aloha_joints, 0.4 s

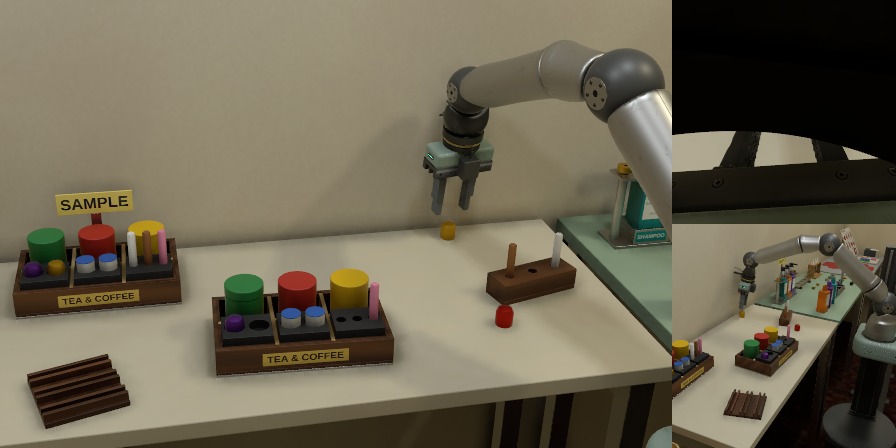R joints 74 45 -4 68 3 58 1, 198 -655 887, 3 -15 -99, -98 -19 0, 45. Torso joints 420. Camera 745 754 1573, -21 -87 -44, -97 23 2
[1.295, 0.782, -0.066, 1.192, 0.046, 1.018, 0.026, 0.41, 0.420]

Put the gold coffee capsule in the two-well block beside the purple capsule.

[1.293, 0.811, -0.067, 1.226, 0.049, 0.954, 0.024, 0.41, 0.420]
